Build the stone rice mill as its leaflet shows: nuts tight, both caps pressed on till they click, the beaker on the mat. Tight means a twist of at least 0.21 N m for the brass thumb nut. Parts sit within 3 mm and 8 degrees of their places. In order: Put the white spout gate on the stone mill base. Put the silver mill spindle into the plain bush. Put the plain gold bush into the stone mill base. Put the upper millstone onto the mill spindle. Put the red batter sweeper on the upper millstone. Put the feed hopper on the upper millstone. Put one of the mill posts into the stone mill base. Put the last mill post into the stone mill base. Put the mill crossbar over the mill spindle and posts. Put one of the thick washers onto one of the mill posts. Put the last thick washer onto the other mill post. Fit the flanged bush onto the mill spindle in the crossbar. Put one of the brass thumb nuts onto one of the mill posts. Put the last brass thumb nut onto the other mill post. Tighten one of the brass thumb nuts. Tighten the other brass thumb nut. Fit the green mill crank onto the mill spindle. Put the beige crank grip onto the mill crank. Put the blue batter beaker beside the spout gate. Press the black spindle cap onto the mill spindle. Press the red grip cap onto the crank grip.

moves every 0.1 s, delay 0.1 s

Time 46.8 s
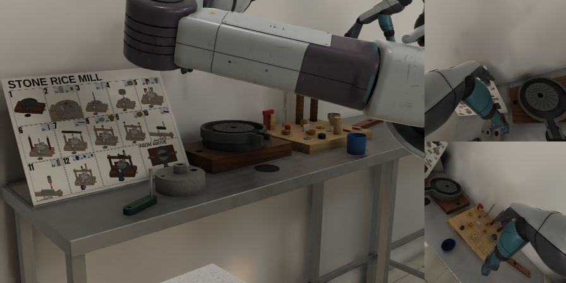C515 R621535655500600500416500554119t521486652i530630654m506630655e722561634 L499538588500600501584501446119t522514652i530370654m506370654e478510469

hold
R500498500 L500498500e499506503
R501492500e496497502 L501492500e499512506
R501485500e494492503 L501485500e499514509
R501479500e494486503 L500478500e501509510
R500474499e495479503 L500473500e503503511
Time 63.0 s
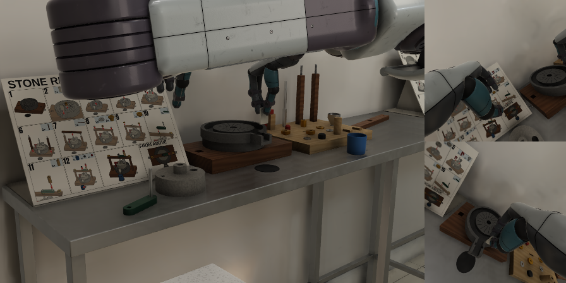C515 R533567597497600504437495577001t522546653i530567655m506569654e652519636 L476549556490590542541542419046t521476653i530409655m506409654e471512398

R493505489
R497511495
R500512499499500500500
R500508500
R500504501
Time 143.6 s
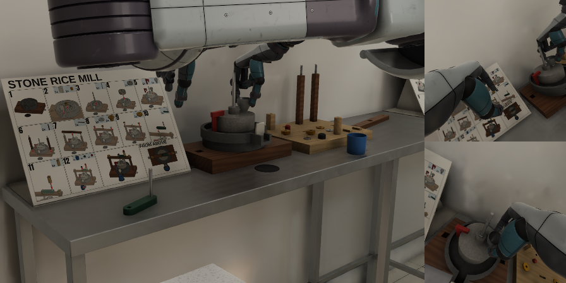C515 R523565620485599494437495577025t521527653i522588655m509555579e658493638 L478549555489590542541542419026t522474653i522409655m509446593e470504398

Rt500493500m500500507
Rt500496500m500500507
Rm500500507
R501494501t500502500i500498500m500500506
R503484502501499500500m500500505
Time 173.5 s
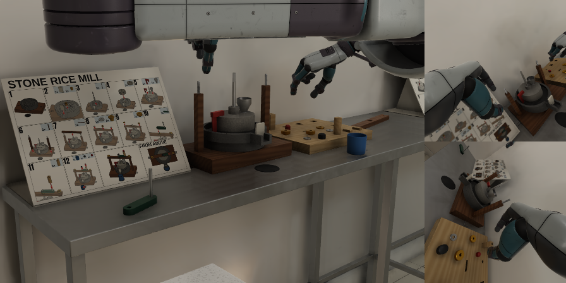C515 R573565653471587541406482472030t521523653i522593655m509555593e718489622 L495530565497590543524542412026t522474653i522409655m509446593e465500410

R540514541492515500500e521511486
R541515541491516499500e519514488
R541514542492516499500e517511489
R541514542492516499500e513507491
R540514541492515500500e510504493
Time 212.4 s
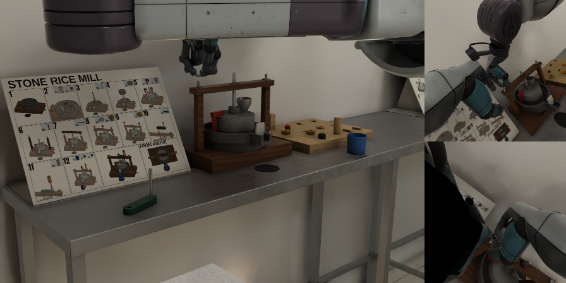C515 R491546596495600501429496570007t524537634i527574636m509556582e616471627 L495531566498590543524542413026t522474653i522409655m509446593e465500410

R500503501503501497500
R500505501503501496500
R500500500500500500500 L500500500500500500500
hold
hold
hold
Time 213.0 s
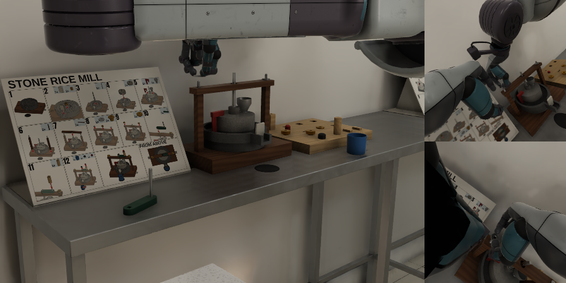C515 R491546596496600500428497569007t524537634i527574636m509556582e617472627 L495530566499590543524542413026t522474653i522409655m509446593e465500410

hold
hold
Rt501504499i501496498m500500499
R500499500t500503499i500497498m500499501
R500498500m500499502
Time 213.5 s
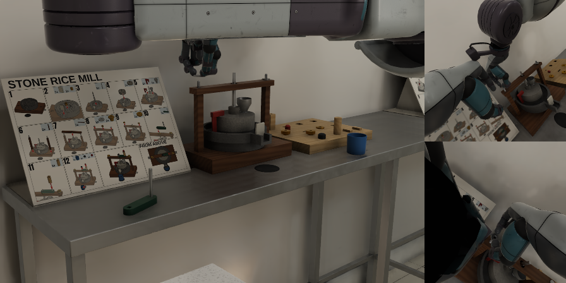C515 R491546596496600501428496570007t524537634i527574636m509556581e616471627 L495531566498590543524542413026t522474653i522409655m509446593e465500410

R500498500501501498500m500499503
R499498501503502497500
R499500501503502496500
R499504501
R500500500500500500500 L500500500
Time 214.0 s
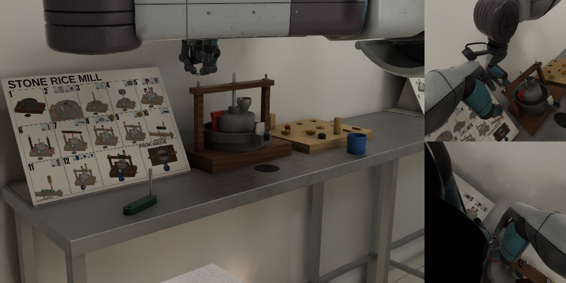C515 R491545596499600503429497571007t524537634i527574636m509554584e614470625 L495531566498590543524542413026t522474653i522409655m509446593e465500409

R501499500501500500500t501504499m500500501
hold
hold
hold
hold
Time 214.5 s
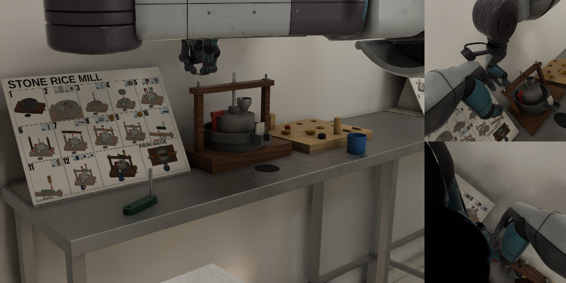C515 R491545596499600503429497571007t524537634i527574636m509554585e614470625 L495531566498590543524542413026t522474653i522409655m509446593e465500410

R500500501 L495504492
R500500501i501496498m500500499 L489508484
Rm500500498 L484512477
Rt500503498i500497499m500500499 L484512475
L486511478
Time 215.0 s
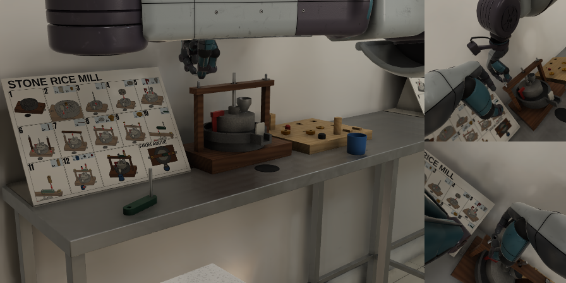C515 R491545596500600504429497571007t524537634i527574636m509554584e613470625 L492533562498590543524542413026t522474653i522409655m509446593e468500402

Rm500500501 L489508484
L494505492500500500500
hold
hold
hold
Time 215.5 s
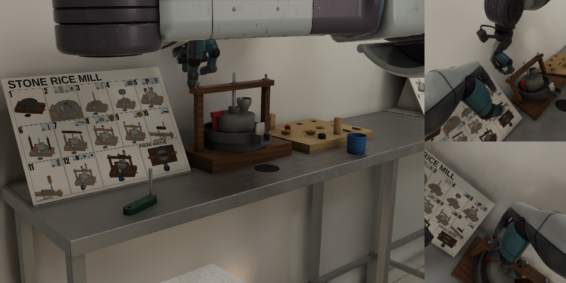C515 R491545596500600504429497571007t524537633i527574636m509554584e613470625 L487537554498590543524542413026t522474653i522409655m509446593e472500393

hold
R500501500501500501500
R501503499502500503500
R502505499502500504500
R501506500
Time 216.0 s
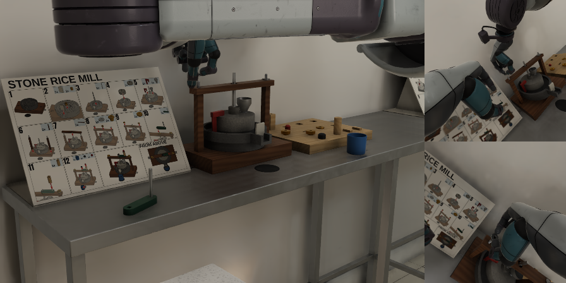C515 R491546596497600506430494571007t524537633i527574636m509554584e614470625 L486537554498590543524542413026t522474653i522409655m509446593e472500394

R500506500501500501500
R500507500
R500506499
R500505500
R500504500
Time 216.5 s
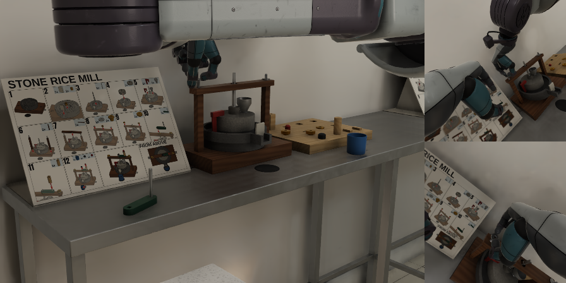C515 R491549596496600507430492571007t524537633i527574636m509554584e614472626 L486537554498590543524542413026t522474653i522409655m509446593e472500394

R500504500
R500505500
R500505500
R500506500e498500499
R500506500
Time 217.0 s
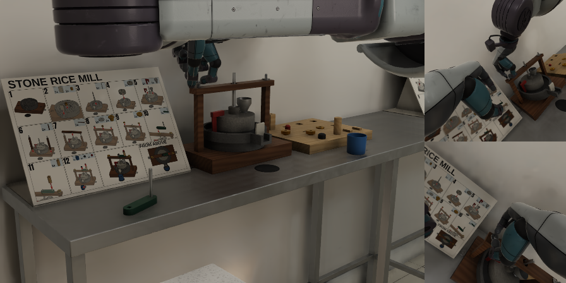C515 R491551596496600507430492571007t524537633i527574636m509554584e614474626 L487537554498590543524542413026t522474653i522409655m509446593e472500394

R500506500
R500506500
R500505501
hold
R500500500
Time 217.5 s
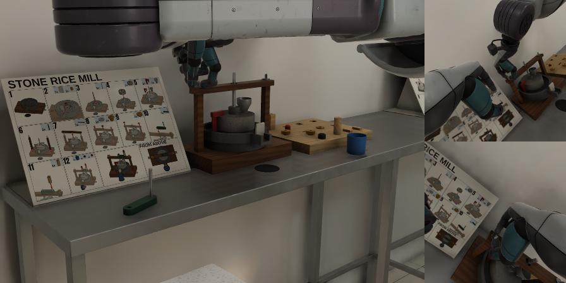C515 R491553596496600507430492571007t524537633i527574636m509554584e613475626 L487537554498590543524542413026t522474653i522409655m509446593e472500394

hold
hold
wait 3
Rt500502500m500500501
R500499500t500501500i500499500m500500501
Rt500499500i500501500m500500499
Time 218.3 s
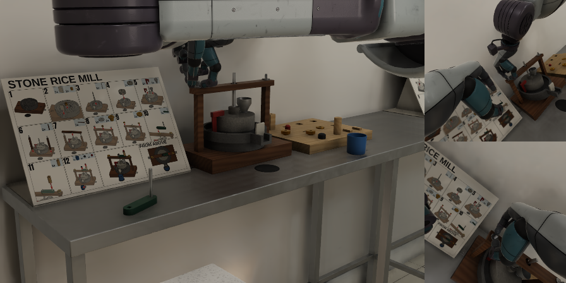C515 R491553596496600507430492571007t524537633i527574636m509554585e613475626 L487537554498590543524542413026t522474653i522409655m509446593e472500394

Rm500500499
Rt500498500i500502500
Rt500496500i499506500m500500504
Rt500493500i499509499m500500506
Rt501493501i499509499m500500507
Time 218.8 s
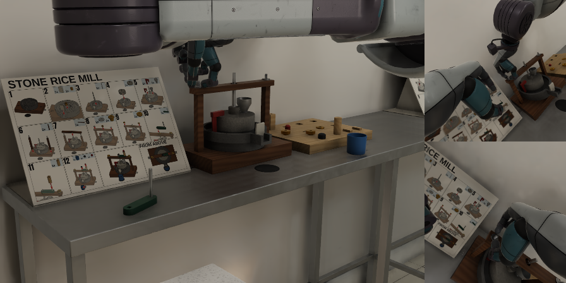C515 R491553596496600507430492571011t524534633i526578636m509554586e613475626 L487537554498590543524542413026t522474653i522409655m509446593e472500394

Rt500496500m500500505
Rt501500500
R500495500t500500499i500503500
R501485500m500500501
R506480497t500499500
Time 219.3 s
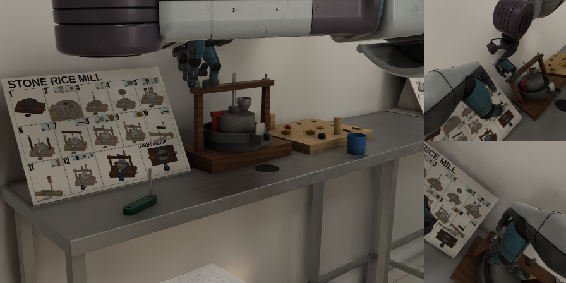C515 R491552596496600507430492571020t524530633i525586635m509554592e613474626 L487537554498590543524542413026t522474653i522409655m509446593e472500394

R515486492500499500500
R527496486e517493505
R539502481500498500500e523495507
R548505476499497499500e528494508
R553508473499497499500e530498509
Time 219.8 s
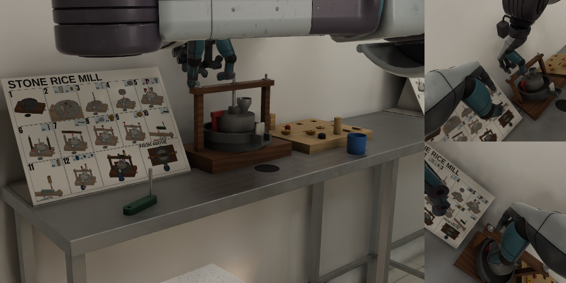C515 R503548590495600507428492569021t524529633i525587635m509554593e620471628 L486537554498590543524542413026t522474653i522409655m509446593e472500394

R554508474499497499500e531500509
R554510476500497499500e531502509
R554511486500497499500e536504509
R555515500499497499500e548507510
R553517516499497499500e559511510
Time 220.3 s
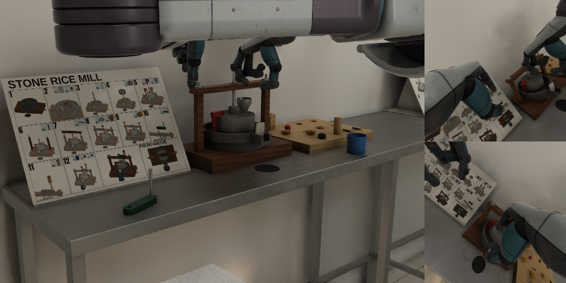C515 R530552580494600506425492565021t524529633i525587635m509554593e636471633 L486537553498590543524542413026t522474653i522409655m509446593e472500394

R549519530e567515509
R542518539499498499500e569517505
R536518546499497499500e569517500
R531517549499497499500e564515496
R528517551499497499500e560513493
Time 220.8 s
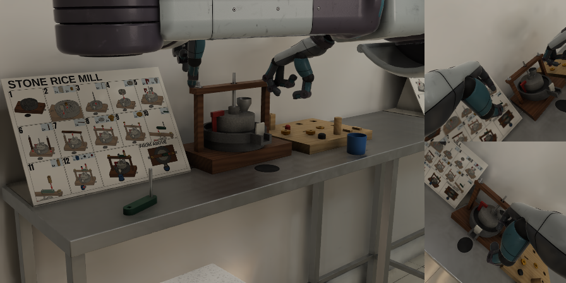C515 R551561597495600505421493561021t524529633i525587635m509554593e669478636 L487537554498590543524542413026t522474653i522409655m509446593e472500394

R526515553e554513491
R526517553500498500500e550513490
R525515553500498500500e545512489
R525516553500497500500e540509489
R525517553500497500500
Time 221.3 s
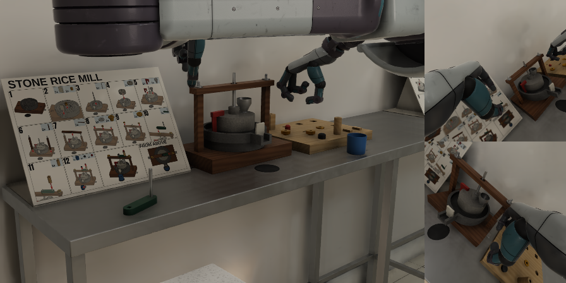C515 R564569623496600504419494558021t524529633i525587635m509554593e695484632 L487537554498590543524542413026t522474653i522409655m509446593e472500394

R525516553500497500500
R525516552e525506491
R525515553500498500500
R525515553500498500500
R525515552500497500500
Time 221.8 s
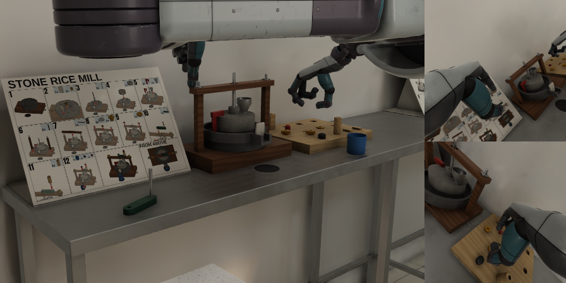C515 R576577649496600503416495554021t524529633i525587635m509554593e710488627 L487537554498590543524542413026t522474653i522409655m509446593e472500394

R525516552500498500500
R524516550500498500500
R522516545500498500500
R517514537500498500500
R512517526
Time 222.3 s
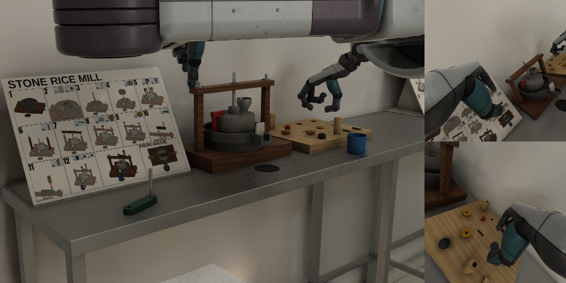C515 R587585674496600502414496550021t524529633i525587635m509554593e714491625 L487537554498590543524542413026t522474653i522409655m509446593e472500394

R506523513
R503527504
R500523501
R500516500
R500510500
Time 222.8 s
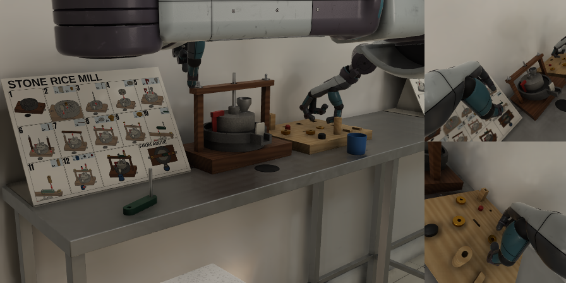C515 R590596679496600502414496550021t524529633i525587635m509554593e712495626 L487537554498590543524542413026t522474653i522409655m509446593e472500394

R500505500
hold
R500501500
hold
hold
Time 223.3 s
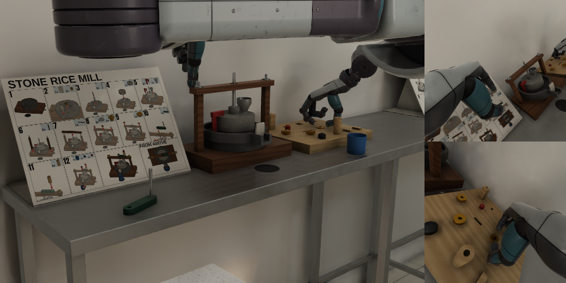C515 R589598679496600502414496550021t524529633i525587635m509554593e711496626 L487537554498590543524542413026t522474653i522409655m509446593e472500394

hold
R501505500t500503500i500497500
R502510500t500505500i500495500
R502509500
R500503501500499500500i501495500
Ri501495500
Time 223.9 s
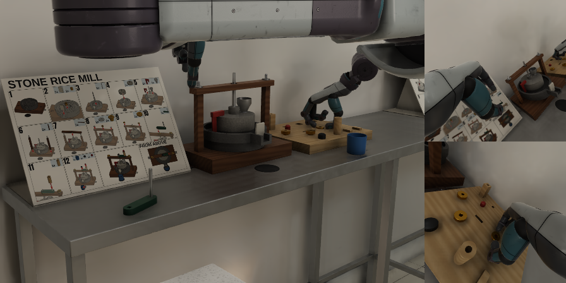C515 R590600679496600502414496550015t525533633i526583635m509554593e711497627 L487537554498590543524542413026t522474653i522409655m509446593e472500394

Ri501495500
Rt499502500i500495500
Rt500503500i499500500
Rt500504500i500501500
Rt500504500
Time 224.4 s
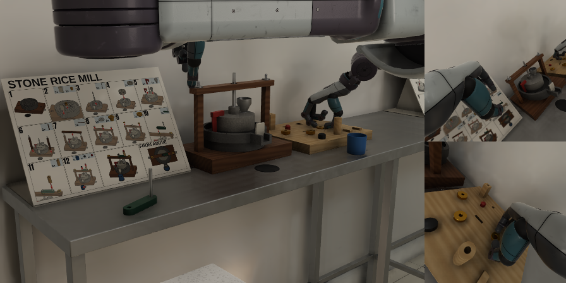C515 R590600679496600502413496549010t524536633i526578635m509554593e711497627 L486537554498590543524542413026t522474653i522409655m509446593e472500394

hold
Rt500500501
Rt500499500i500498499m500500499
Rt500501499i500496499m500500496
hold
Rt500502499m500500496
Rm500500496
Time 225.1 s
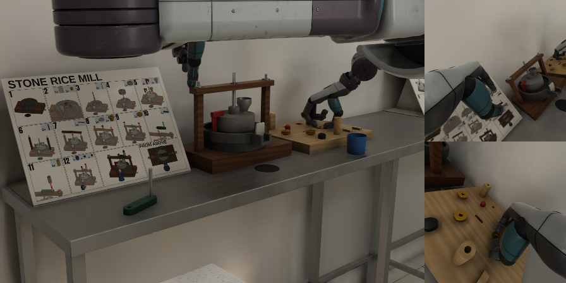C515 R590600679496600502413496549009t524537633i526578635m509554590e711497627 L486537554498590543524542413026t522474653i522409655m509446593e472500394

Rm500500496
Rm500500496
hold
Rm500501497
hold
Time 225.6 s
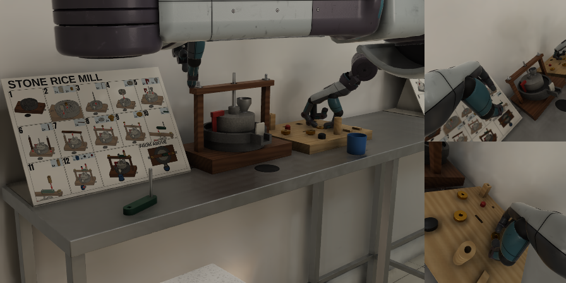C515 R590600679496600502413496549009t524537632i526578635m509554584e711497627 L487537554498590543524542413026t522474653i522409655m509446593e472500394

R501499499
R501490499
R500477500t501503500i501496499
R499460500i501495498m500500498e509487495
R497449498t501504499e511483494
R490444494500499500500m500500497e506482496
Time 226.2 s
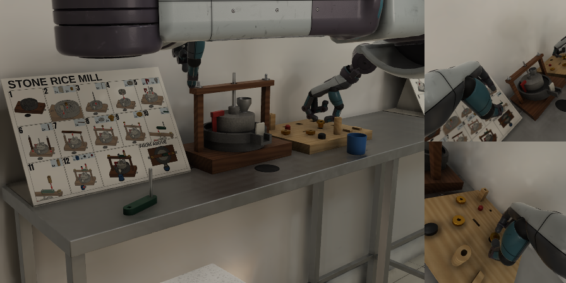C515 R590592679496600502413496550009t524537633i526578635m509555582e713495625 L487537554498590543524542413026t522474653i522409655m509446593e472500394

R483449489t500505498e499486499
R470456483e489486505
R461467477499499499500e479486509
R455475473500498499500e471486512
R453476472500497500500e468484512
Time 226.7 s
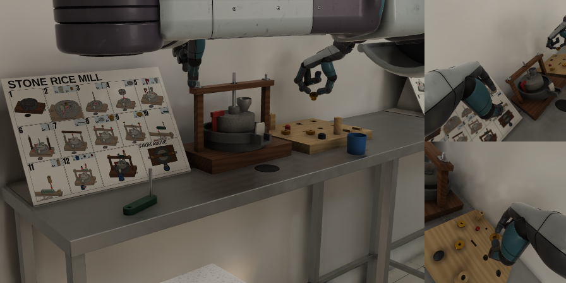C515 R580569672496600502413496548009t524537633i526578635m509555579e711487626 L487537554498590543524542413026t522474653i522409655m509446593e472500394

R453479471t500504499e468484511
R454479471500498500500i500497499m500500501e465486511
R454479471500498500500t500502499i500498499m500500503e463485510
R453478471500498501500m500500504e462486509
R453480471500498501500m500499504e459486508
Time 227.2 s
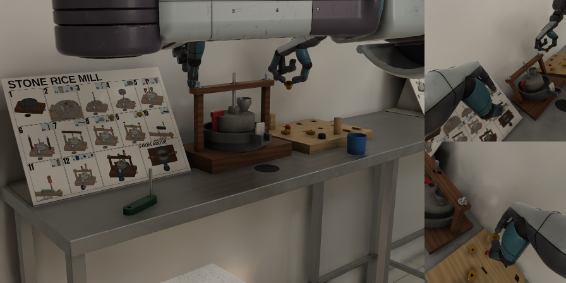C515 R557558658497600502411496545008t524538634i526578635m509555580e694479631 L487537554498590543524542413026t522474653i522409655m509446593e472500394

R454480471500498500500e460484506
R454479471500497500500e456485505
R454479471e457485503
R453478472500498501500e455484501
R455481471500498501500e456484499
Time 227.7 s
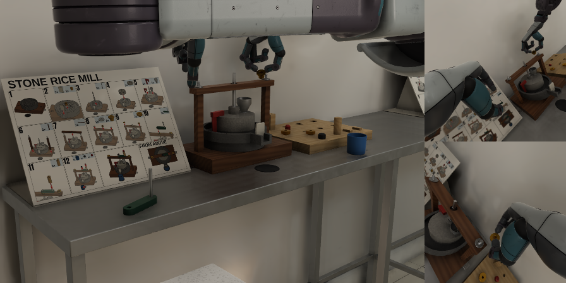C515 R534547644497600502409496542008t524537633i526578635m509554584e673472634 L486537554498590543524542413026t522474653i522409655m509446593e472500394

R460479467500498501500t501503499m500500501
R469481462500498500500
R481484460500498500500
R490487461
R496491466500498501500e492488496
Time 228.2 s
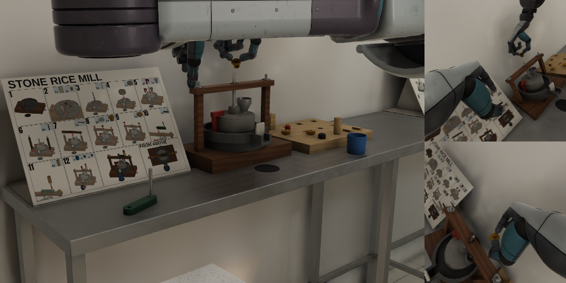C515 R516539626497600502408496539008t524537633i526578635m509554585e656465633 L486537554498590543524542413026t522474653i522409655m509446593e472500394

R499494475e494489496
R500502485500499500500t500504498i500497499m500501499e497497499
R499508493t500503499i500498500
R499509498
R500506500m500500501
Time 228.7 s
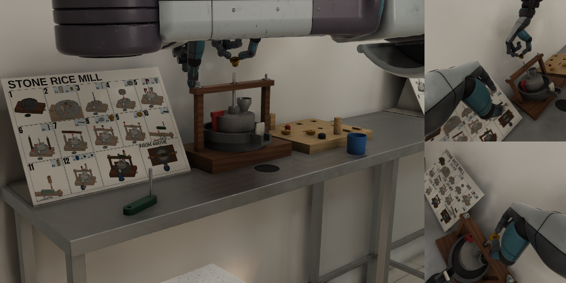C515 R515537615496600502407495537008t524538633i526578636m509555584e653462632 L487537553498590543524542413026t522474653i522409655m509446593e472500394

R501504500
hold
R500502500
hold
hold
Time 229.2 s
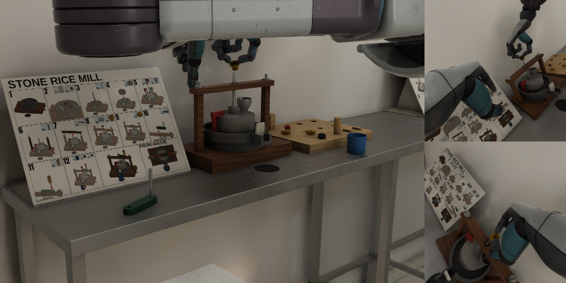C515 R515539615496600502407496537008t524538633i526578636m509555585e653464633 L487537554498590543524542413026t522474653i522409655m509446593e472500394

hold
hold
R500497500499500500500
R500495500497500501500
R500496501495500502500
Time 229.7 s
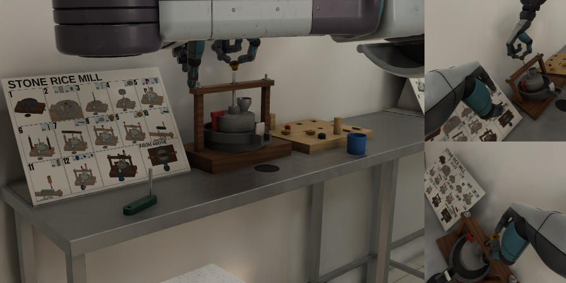C515 R515539615496600501407496537008t524538633i526578636m509555585e653464633 L487537554498590543524542413026t522474653i522409655m509446593e472500394

R501499502494500502500
R501500502494500502500
R501499502494500502500
R500500501493499503500
R500500501492499503500
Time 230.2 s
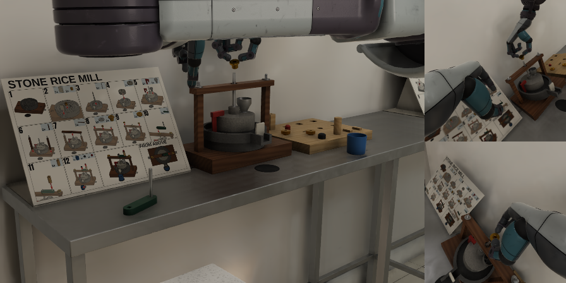C515 R515538615493599491407497538008t524538633i526578636m509555585e656466634 L487537554498590543524542413026t522474653i522409655m509446593e472500394

R500501501491500503500i501497498
R501500502491500503500i500498499e508508502
R501501502491500503500t500501500i500498499
R500500502493500503500t500501501i500498501m500499508
Rt500504501i501496501
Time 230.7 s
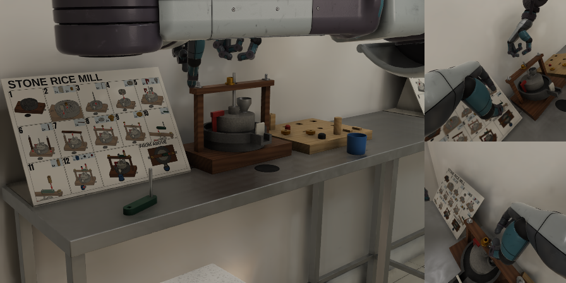C515 R515538615488597477407497537004t524541633i527574634m509555585e660471635 L487537554498590543524542413026t522474653i522409655m509446593e472500394

R500500500
R500500500t500504500i501495500
Rt500504500i500495500
Rt500504500i500495500
Rt500501500i500499500 Lt500501500
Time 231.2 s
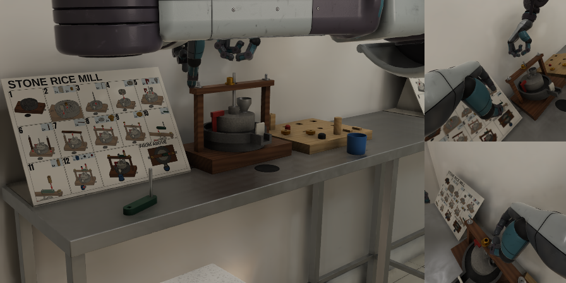C515 R515538615487596475407497538000t524546633i528568636m509554593e661473635 L487537554498590543524542413026t522474653i522409655m509446593e472500394

R502498501501502499500t500496500i499507500 L501500502501502502500t500497500i501504500
R505495502503505498500t500491500i499511500 L503501505503504505500t500496500i501505500
R509491504505508497500t500489500i498513500 L506501508505507508500
R513488506507511496500t500488502i499512500 L508502510506510510500t500496500i500505500
R515485507509513495500t500489501i499511499 L508502512507512512500t500497500i500504500
